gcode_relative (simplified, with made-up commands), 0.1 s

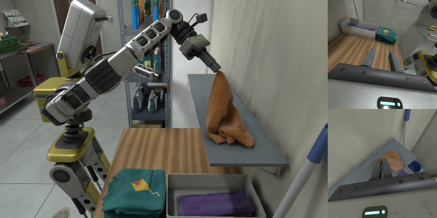R 609 -242 1363, 67 -38 -63, -49 -87 0, 6. L 391 167 1073, 0 -96 -28, -100 0 0, 39. Base. Camera 462 -931 1559, -3 89 -45, 100 3 -1

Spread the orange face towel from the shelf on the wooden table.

T1 G91 G1 X-3.7 Y2.9 Z10.9 A-0.2 B-0.5 C0.8 S6.8
